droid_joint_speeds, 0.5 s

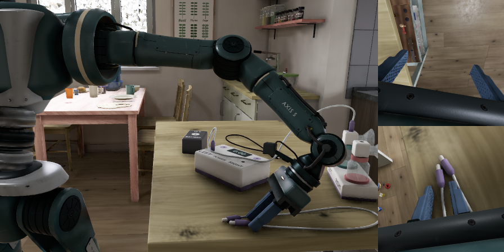R joints 85 81 140 56 -147 -86 -35, -68 -610 16, -9 65 -76, 99 14 0, 28. L joints 102 6 -86 88 -78 95 -98, 413 -49 250, 0 0 -100, 0 100 0, 110. Torso joints 447. Base. Camera -712 -595 374, 95 19 -24, 20 -98 1

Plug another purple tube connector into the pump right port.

[0.04, -0.12, -0.17, 0.24, 0.16, 0.08, -0.15, 0.99, 0.00, 0.00, 0.00, 0.00, 0.00, 0.00, 0.00, 0.00, 0.000, 0.000, 0.000, 0.000]
